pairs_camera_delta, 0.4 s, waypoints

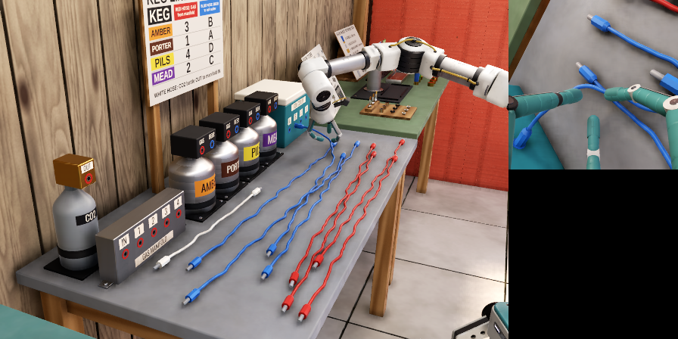R 260 -117 1856, 22 45 86, -25 88 -40, 30, tips 0 -21 199, 19 11 200, -18 11 199. Base. Camera 643, 0 -93 -37

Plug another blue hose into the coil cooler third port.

position x=+21 y=+22 z=+49 rotation rx=-0.2 ry=+2.2 rz=+1.2 thumb thumb_x=+0 thumb_y=+0 thumb_z=+0 index index_x=+1 index_y=+1 index_z=+1 middle middle_x=+0 middle_y=+0 middle_z=+0 | base forward=+0 left=+0 turn_left=+0.0
